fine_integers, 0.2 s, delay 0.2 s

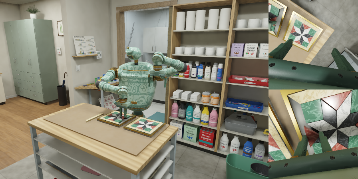R 495 8 943, 0 -1 -100, -30 -96 0, 32. L 482 285 1218, 0 1 -100, 0 100 1, 110. Base. Camera 1872 508 1555, -93 -27 -26, -28 96 0
49532,772,94277,31013,-4687,29,3237,48155,28549,121816,9,31408,79,11000,0,0,0

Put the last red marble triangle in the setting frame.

49519,753,93447,31097,-4719,11,2247,48149,28539,121817,8,31408,77,11000,1,-4,1
